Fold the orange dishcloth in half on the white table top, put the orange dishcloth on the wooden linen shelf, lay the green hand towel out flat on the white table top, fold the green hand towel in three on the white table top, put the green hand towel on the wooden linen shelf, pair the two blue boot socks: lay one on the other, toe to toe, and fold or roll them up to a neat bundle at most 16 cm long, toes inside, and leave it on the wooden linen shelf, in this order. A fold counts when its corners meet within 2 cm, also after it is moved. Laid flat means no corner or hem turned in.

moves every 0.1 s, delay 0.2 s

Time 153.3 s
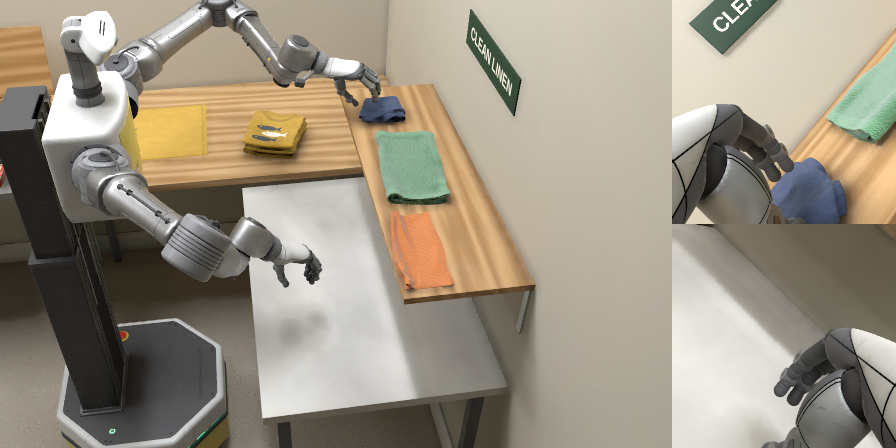C540 R475822585505600503591495540044t514520634i524581636m507581635r489581632e434721502 L519753693547588507413545521044t514480634i525419635m506419635r489419631e413714761

L456474496495492511500e483468499
L452480495495491509500e483476501
L450486496496489507500e483481503
L455491498497490505500
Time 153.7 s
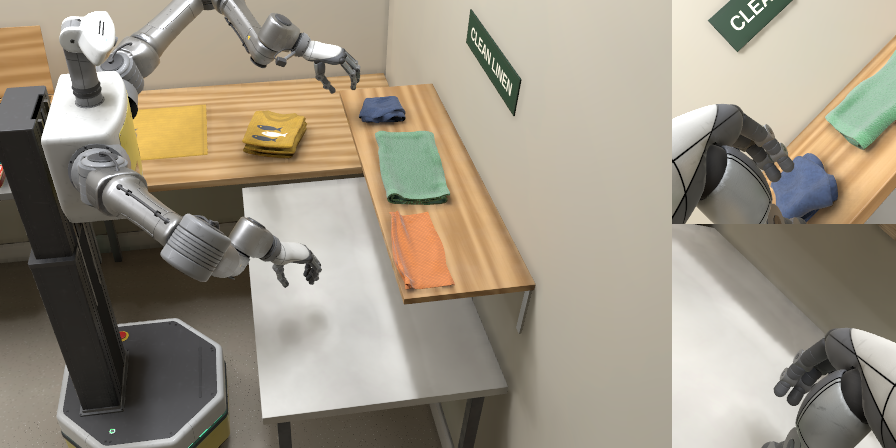C540 R475822585505600503591495540044t514520634i524581636m507581635r489581632e434721502 L502742691535594505406534509044t514480634i525419635m506419635r489419631e406701762

L465494498497492504500
L478497499498495503500
L490499499
L497500500500499501500
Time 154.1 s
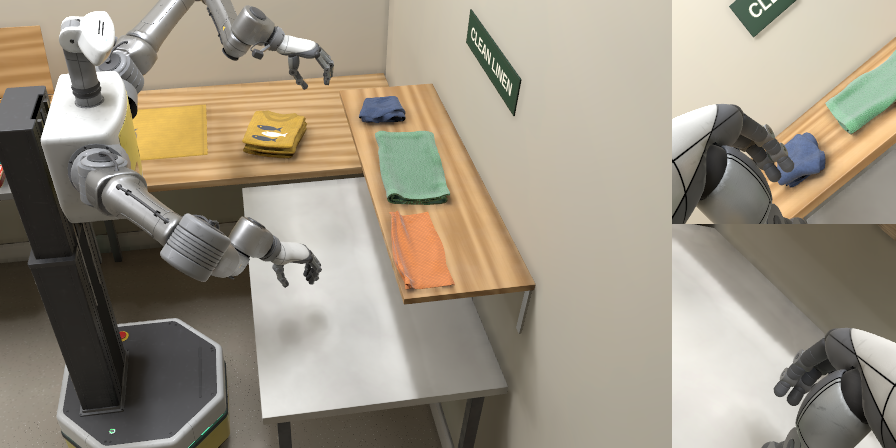C540 R475822585505600503591495540044t514520634i524581636m507581635r489581632e434721502 L485739690529596504404529495044t514480634i525419635m506419635r489419631e399695764

hold
L499499500
hold
hold
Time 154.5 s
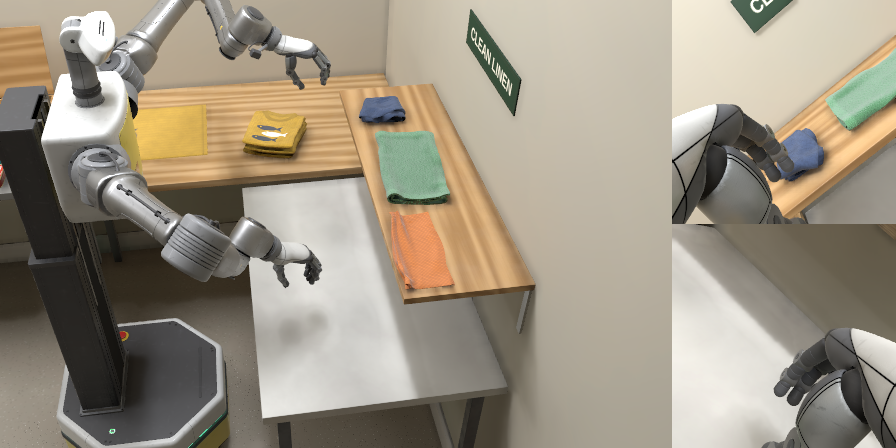C540 R475822585505600503591495540044t514520634i524581636m507581635r489581632e434721503 L484739690527596504404528494044t514480634i525419635m506419635r489419631e398695764

hold
hold
hold
hold
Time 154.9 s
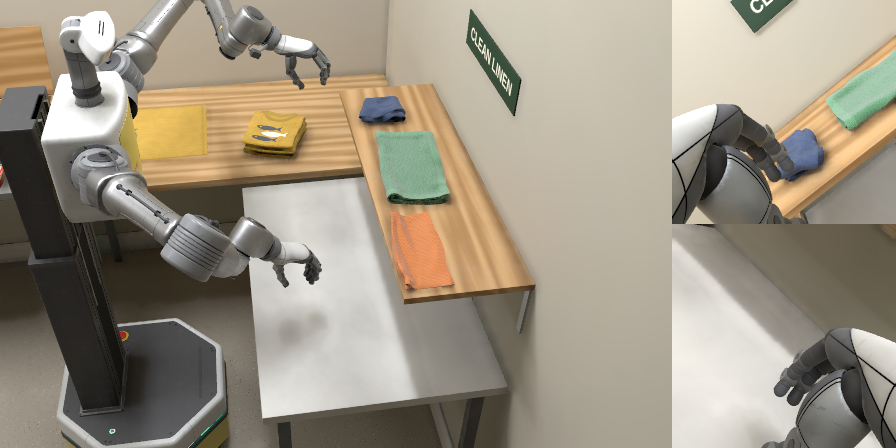C540 R475822585505600503591495540044t514520634i524581636m507581635r489581632e434721503 L484739690527596504404528494044t514480634i525419635m506419635r489419631e398695764

hold
hold
hold
hold
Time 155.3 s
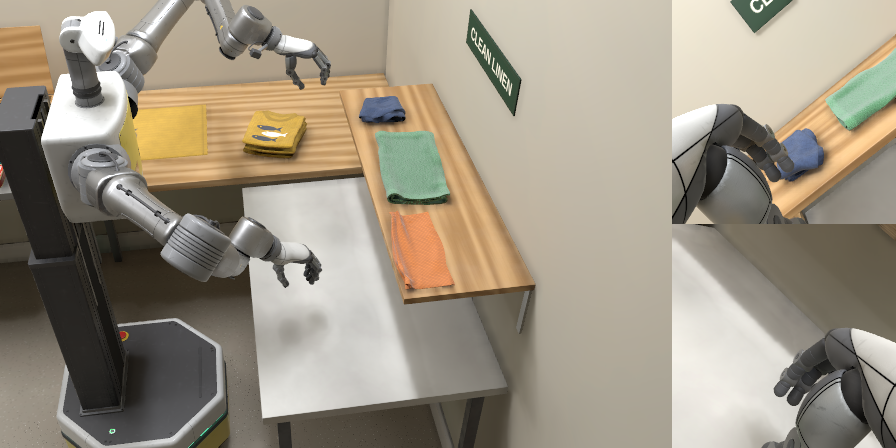C540 R475822585505600503591495540044t514520634i524581636m507581635r489581632e434721503 L484739690527596504404527494044t514480634i525419635m506419635r489419631e398695764

done
